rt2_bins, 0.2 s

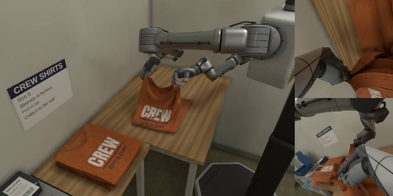R 427 201 233, -33 84 -42, 92 39 7, 0, tips 16 38 135, 25 50 134, 7 52 136, -12 51 131. L 605 262 234, -25 87 -43, -74 11 67, 0, tips 18 -46 134, 27 -55 136, 5 -53 135, -11 -51 132. Base. Camera -167 1043 854, 57 -59 -56, -72 -70 0

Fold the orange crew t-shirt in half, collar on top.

0 135 105 105 129 128 128 254 128 128 128 128 128 128 128 128 128 128 128 128 136 105 104 130 129 127 255 128 128 128 128 128 128 128 128 128 128 128 128 128 128 128
